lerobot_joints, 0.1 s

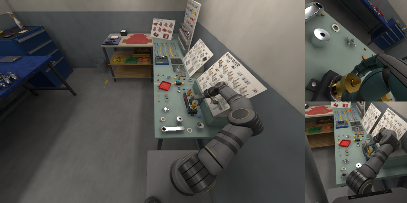R joints 59 63 49 66 -6 70 -98, 515 -172 891, 0 0 -100, 29 96 0, 36, tips 13 14 104, 20 63 105, 5 63 105. Torso joints 548. Base. Head 0 50. Camera 17 158 1516, 64 0 -77, 0 -100 0
{"j1.pos": 58.7, "j2.pos": 63.1, "j3.pos": 48.7, "j4.pos": 66.2, "j5.pos": -6.3, "j6.pos": 70.1, "j7.pos": -98.5, "grip.pos": 45, "thumb_x.pos": 12.6, "thumb_y.pos": 14.2, "thumb_z.pos": 104.4, "index_x.pos": 19.6, "index_y.pos": 63.2, "index_z.pos": 105.4, "middle_x.pos": 5.2, "middle_y.pos": 63.3, "middle_z.pos": 105.5, "t1.pos": 547.8, "forward.pos": 0.0, "left.pos": 0.0, "turn_left.pos": 0.0, "pan.pos": -0.1, "tilt.pos": 50.0}

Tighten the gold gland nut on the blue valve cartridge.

{"j1.pos": 60.0, "j2.pos": 61.6, "j3.pos": 48.6, "j4.pos": 69.1, "j5.pos": -5.2, "j6.pos": 66.8, "j7.pos": -96.0, "grip.pos": 42, "thumb_x.pos": 12.6, "thumb_y.pos": 13.1, "thumb_z.pos": 104.5, "index_x.pos": 20.2, "index_y.pos": 60.8, "index_z.pos": 105.4, "middle_x.pos": 5.2, "middle_y.pos": 59.9, "middle_z.pos": 105.5, "t1.pos": 547.8, "forward.pos": 0.1, "left.pos": 0.0, "turn_left.pos": 0.0, "pan.pos": -0.1, "tilt.pos": 50.0}
